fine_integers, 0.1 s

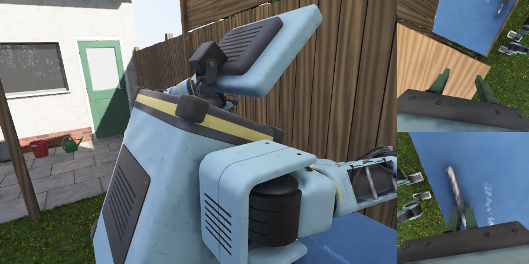R 373 -28 197, 24 0 -97, 97 0 24, 12. L 379 309 496, 26 0 -96, -95 -16 -26, 60. Base. Camera -182 -483 776, 45 85 -28, 87 -48 -6
37312,-2825,19734,20981,20887,2471,1163,37870,30900,49633,-22556,19103,-3023,6003,0,0,0

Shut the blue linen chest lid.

37918,-2899,19281,20972,20755,2528,584,37973,30883,49594,-22541,19112,-2996,6003,-9,16,0
